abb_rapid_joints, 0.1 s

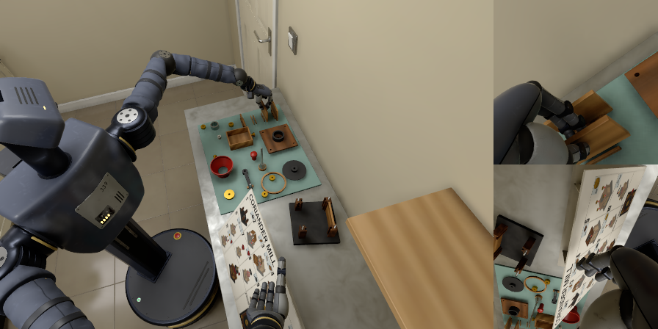R joints 89 14 -62 49 -71 97 -62, 623 9 374, -24 94 -24, 1 -25 -97, 96, tips 15 -12 123, 21 106 124, 4 106 125, -13 107 122, -28 104 102. L joints 89 113 -115 80 86 -28 15, 267 771 88, 0 0 -100, -74 -67 0, 2, tips 15 -38 124, 24 -55 126, 6 -55 125, -10 -41 57, -21 -41 52. Torso joints 761. Base. Camera 660 -136 1019, -29 50 -82, 91 41 -7
T_ROB_R: MoveAbsJ [89.0,14.3,-62.2,49.3,-71.3,97.0,-62.2], vmax, fine, tool0;
T_ROB_R: g_MoveTo 96.0;
T_ROB_R: Set_thumb [15.0,-12.0,123.1];
T_ROB_R: Set_index [21.1,105.7,124.2];
T_ROB_R: Set_middle [3.9,106.3,125.3];
T_ROB_R: Set_ring [-12.5,106.7,121.6];
T_ROB_R: Set_little [-28.2,104.4,102.2];
T_ROB_L: MoveAbsJ [88.6,112.7,-114.9,79.7,85.6,-27.8,15.3], vmax, fine, tool0;
T_ROB_L: g_MoveTo 1.7;
T_ROB_L: Set_thumb [14.8,-38.3,124.4];
T_ROB_L: Set_index [23.9,-54.7,125.7];
T_ROB_L: Set_middle [5.8,-55.3,125.3];
T_ROB_L: Set_ring [-9.6,-41.2,57.2];
T_ROB_L: Set_little [-21.5,-40.8,52.0];
Set_torso [761.0];
Set_base [0.0,0.0,0.0];

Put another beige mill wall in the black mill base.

T_ROB_R: MoveAbsJ [89.0,14.2,-62.2,49.0,-71.3,97.0,-62.3], vmax, fine, tool0;
T_ROB_R: Set_thumb [14.9,-12.0,123.1];
T_ROB_R: Set_ring [-12.6,106.7,121.6];
T_ROB_L: MoveAbsJ [88.7,113.2,-109.8,84.9,85.8,-32.5,9.8], vmax, fine, tool0;
T_ROB_L: g_MoveTo 0.0;
T_ROB_L: Set_thumb [17.8,-58.3,116.4];
T_ROB_L: Set_index [21.7,-45.2,121.8];
T_ROB_L: Set_middle [5.9,-45.3,120.3];
T_ROB_L: Set_ring [-10.5,-41.9,55.8];
T_ROB_L: Set_little [-21.1,-40.6,52.0];
